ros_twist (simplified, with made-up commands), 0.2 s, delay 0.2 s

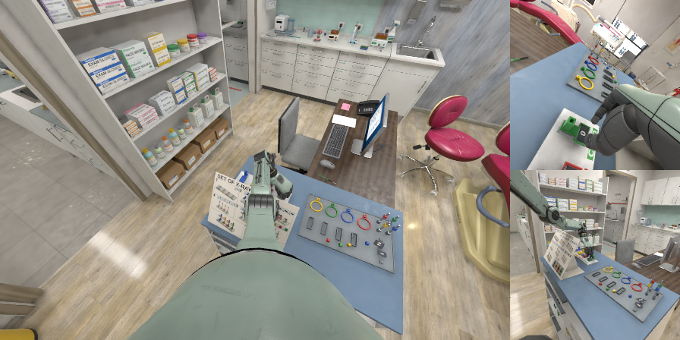R 662 -135 73, 2 -2 -100, -54 -84 1, 12, tips 19 34 149, 21 78 150, 8 52 90, -13 48 80. Base. Camera 107 2 943, 64 2 -77, 3 -100 0

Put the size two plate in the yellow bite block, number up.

twist: {linear: {x: -0.088, y: -0.166, z: 0.094}, angular: {x: -0.14, y: 0.07, z: -0.12}}
gripper: {position: 0.016}
thumb: {thumb_x: 0.000, thumb_y: 0.000, thumb_z: 0.000}
index: {index_x: 0.000, index_y: 0.000, index_z: 0.000}
middle: {middle_x: 0.000, middle_y: 0.000, middle_z: 0.000}
ring: {ring_x: 0.000, ring_y: 0.000, ring_z: 0.000}
cmd_vel: {linear: {x: 0.000, y: 0.000}, angular: {z: 0.00}}
